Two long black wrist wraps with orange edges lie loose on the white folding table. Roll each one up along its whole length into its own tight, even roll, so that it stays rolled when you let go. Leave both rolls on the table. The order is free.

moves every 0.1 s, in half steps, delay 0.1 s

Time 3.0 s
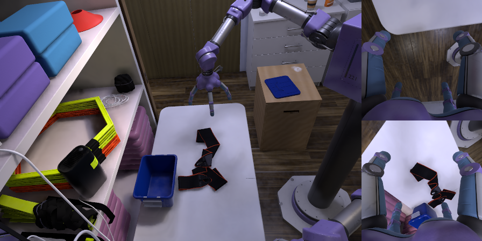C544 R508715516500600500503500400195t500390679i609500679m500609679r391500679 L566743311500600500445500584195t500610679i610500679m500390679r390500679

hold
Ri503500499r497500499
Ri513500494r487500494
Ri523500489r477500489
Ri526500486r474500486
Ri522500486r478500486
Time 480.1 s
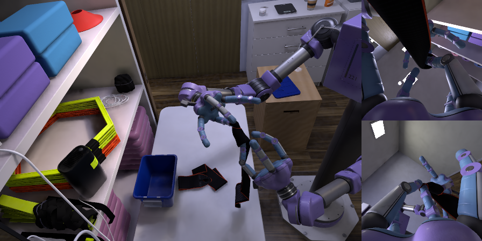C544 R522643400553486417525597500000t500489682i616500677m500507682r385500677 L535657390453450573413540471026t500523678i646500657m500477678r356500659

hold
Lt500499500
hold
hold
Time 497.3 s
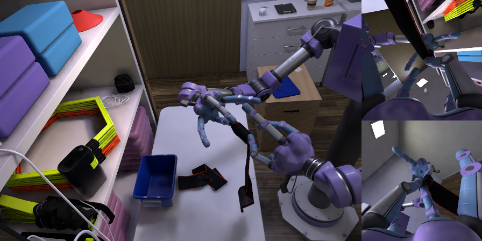C544 R522643400553486417525597500000t500489682i616500677m500507682r385500677 L539643384446514583424534445026t500523678i646500657m500477678r356500660

hold
hold
hold
hold
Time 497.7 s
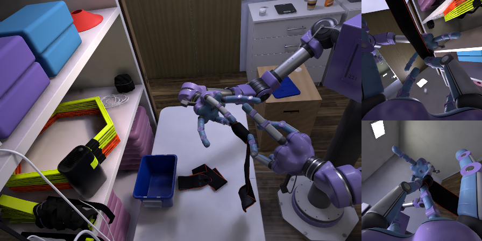C544 R522643400553486417525597500000t500489682i616500677m500507682r385500677 L539643384446514583424534445026t500523679i646500657m500477678r356500660

hold
hold
Lt500499499
hold
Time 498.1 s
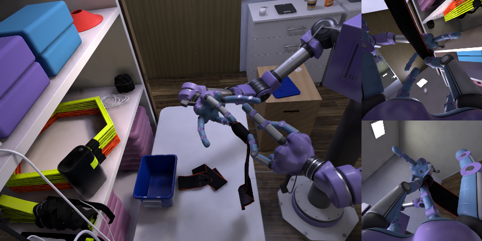C544 R522643400553486417525597500000t500489682i616500677m500507682r385500677 L539643384446514583424534445026t500523679i646500657m500477678r356500660

hold
hold
Lt500501500
hold
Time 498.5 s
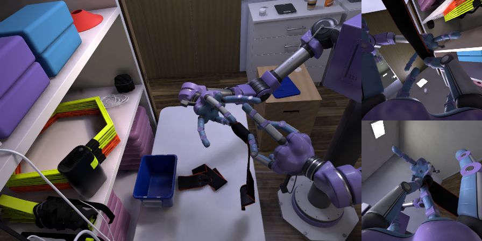C544 R522643400553486417525597500000t500489682i616500677m500507682r385500677 L539643384446514583424534445025t500522679i646500657m500477678r356500660

hold
hold
hold
hold
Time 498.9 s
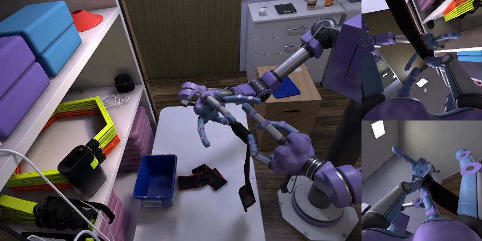C544 R522643400553486417525597500000t500489682i616500677m500507682r385500677 L539643384446514583424534445026t500523679i646500657m500477678r356500660

hold
hold
hold
hold
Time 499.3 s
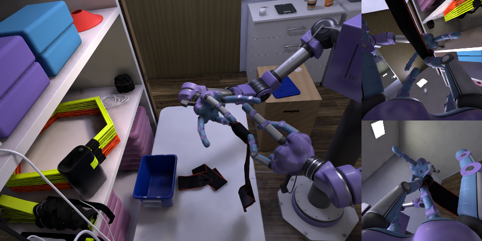C544 R522643400553486417525597500000t500489682i616500677m500507682r385500677 L539643384446514583424534445026t500523679i646500657m500477678r356500660

Lt500499500
hold
hold
hold
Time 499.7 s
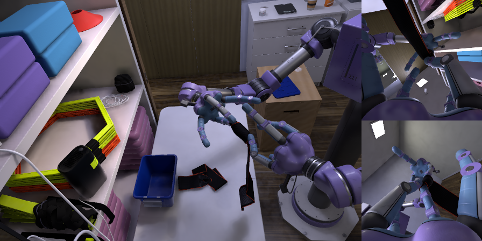C544 R522643400553486417525597500000t500489682i616500677m500507682r385500677 L539643384446514583424534445025t500522679i646500657m500477678r356500660

hold
hold
hold
hold
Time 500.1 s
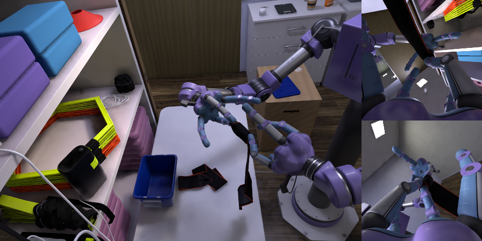C544 R522643400553486417525597500000t500489682i616500677m500507682r385500677 L539643384446514583424534445025t500522679i646500657m500477678r356500660

hold
Lt500501500
hold
hold
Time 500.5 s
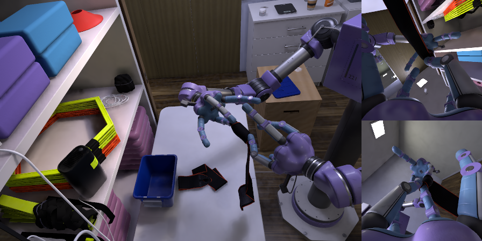C544 R522643400553486417525597500000t500489682i616500677m500507682r385500677 L539643384446514583424534445026t500523679i646500657m500477678r356500660

hold
hold
hold
hold
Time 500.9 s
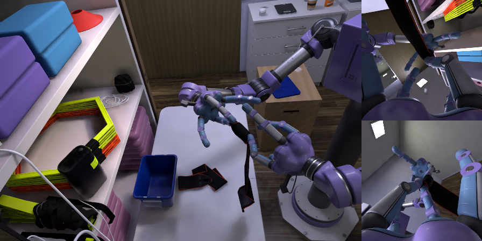C544 R522643400553486417525597500000t500489682i616500677m500507682r385500677 L539643384446514583424534445026t500523679i646500657m500477678r356500660

Lt500499501
hold
hold
hold
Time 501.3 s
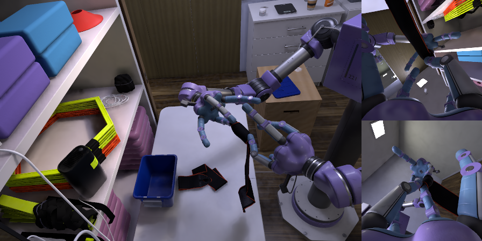C544 R522643400553486417525597500000t500489682i616500677m500507682r385500677 L539643384446514583424534445026t500523680i646500657m500477678r356500660

Lt500500499
hold
hold
hold
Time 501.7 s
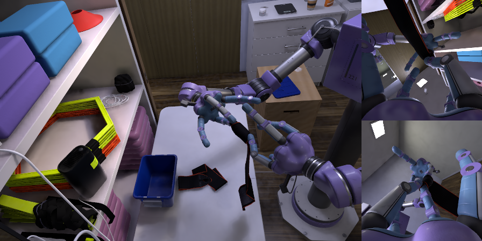C544 R522643400553486417525597500000t500489682i616500677m500507682r385500677 L539643384446514583424534445026t500523679i646500657m500477678r356500660

hold
hold
hold
hold
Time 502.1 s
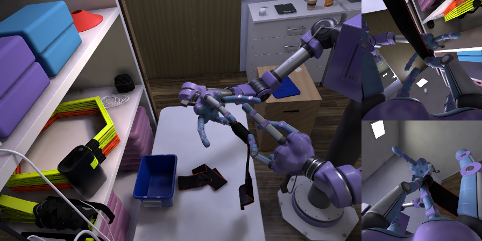C544 R522643400553486417525597500000t500489682i616500677m500507682r385500677 L539643384446514583424534445026t500523679i646500657m500477678r356500660

hold
hold
hold
hold
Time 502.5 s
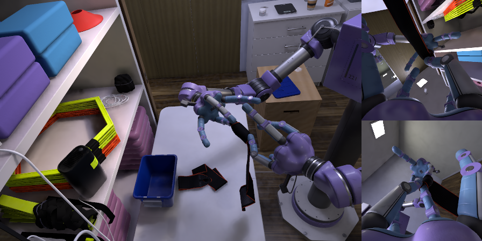C544 R522643400553486417525597500000t500489682i616500677m500507682r385500677 L539643384446514583424534445026t500523679i646500657m500477678r356500660

hold
hold
hold
hold
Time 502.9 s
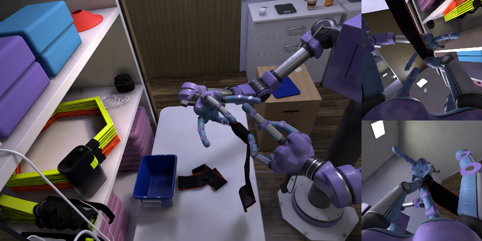C544 R522643400553486417525597500000t500489682i616500677m500507682r385500677 L539643384446514583424534445026t500523679i646500657m500477678r356500660

hold
hold
L504502494
L509502487
L513504481
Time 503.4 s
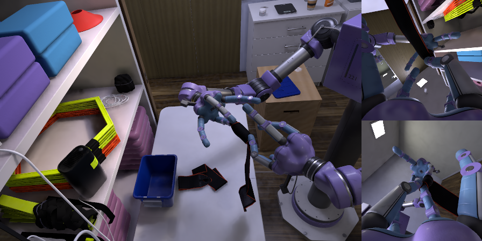C544 R522643400553486417525597500000t500489682i616500677m500507682r385500677 L539643384446514583424534445026t500523679i646500657m500477678r356500660

R500498500502500502500 L516504475
R500496500507500511500 L520506472
R502494500510500527500 L520508472
R504492500508500552500 L513506481506500494500
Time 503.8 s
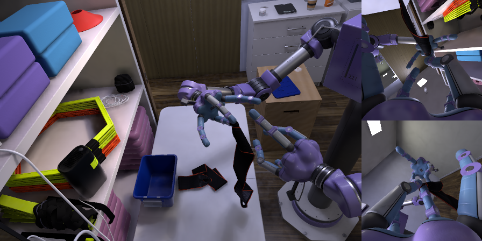C544 R522643400554489416522597502000t500489682i616500677m500507682r385500677 L543644379446514583424534444026t500523679i646500657m500477678r356500660

R506490500504496572500 L505502490511498483500
R506488498499490590500 L500498496520496474500
R508490497494482601500 L498496498526494468500
R508492499488472603500 L496498496529494464500
